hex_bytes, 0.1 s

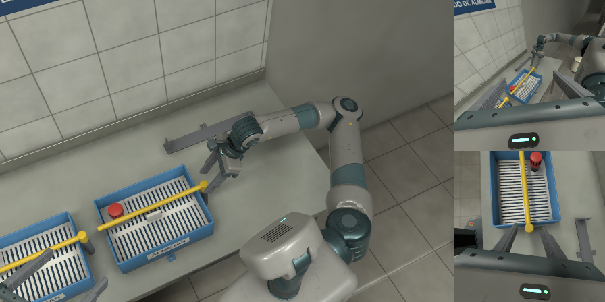R -36 1302 740, -45 89 -11, -22 1 97, 62. L -292 946 323, 41 44 80, 90 -4 -44, 128. Base. Camera 1454, 2 84 55, 100 -2 0

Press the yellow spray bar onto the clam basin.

7CB7D1717800800800713800800800800800800000800800800
